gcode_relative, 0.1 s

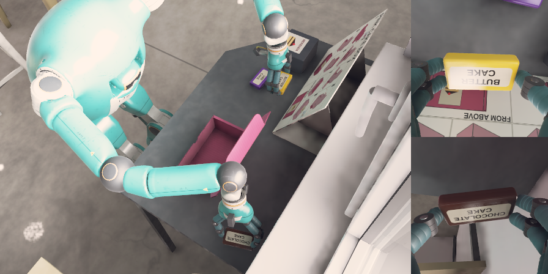R 722 -271 98, 19 -27 -94, 96 27 12, 79, tips 0 -50 145, 12 48 147, -12 43 147. L 584 257 96, 14 0 -99, -3 100 0, 79, tips 0 50 146, 12 -46 147, -12 -46 147. Base. Camera 915 -529 1185, -35 38 -86, 84 53 -11

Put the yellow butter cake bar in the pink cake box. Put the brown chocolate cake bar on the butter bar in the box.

T1 G91 G1 X-16.9 Y-9.3 Z6.6 A-0.2 B0.2 C4.0 S63.7
T2 G91 G1 X-4.2 Y-20.5 Z2.7 A0.2 B0.1 C-0.5 S64.6
